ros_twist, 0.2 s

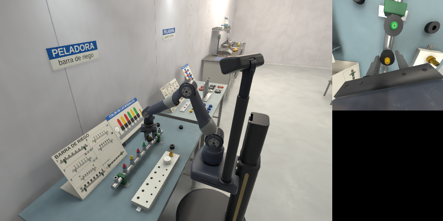R 515 59 108, 1 0 -100, -90 -44 -1, 44. Base. Camera -69 985 925, 38 -80 -47, -90 -43 -1

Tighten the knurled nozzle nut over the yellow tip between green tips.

twist: {linear: {x: -0.001, y: 0.000, z: -0.003}, angular: {x: -0.03, y: -0.03, z: 2.23}}
gripper: {position: 0.044}
cmd_vel: {linear: {x: 0.000, y: 0.000}, angular: {z: 0.00}}
